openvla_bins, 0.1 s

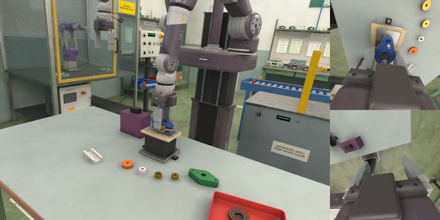R -295 -307 1075, -8 94 32, -77 -26 58, 94. L -11 50 839, -8 95 31, -55 22 -80, 53. Base. Camera 438, 7 -95 -31

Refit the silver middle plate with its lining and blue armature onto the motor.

128 128 128 128 128 128 255 128 129 128 128 128 128 106 128 128 128
